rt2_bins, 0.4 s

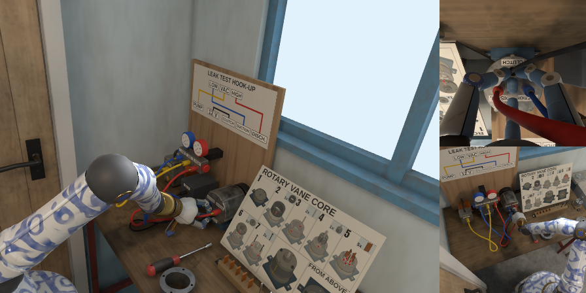R 661 -63 860, 84 -15 -53, 42 79 44, 8, tips 0 -12 146, 12 6 146, -10 5 146. Base. Camera -36 -638 1536, 72 56 -41, 65 -75 10

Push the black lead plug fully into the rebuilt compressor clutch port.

0 135 126 128 128 128 128 215 128 123 128 131 130 128 124 131 128 128 128 128
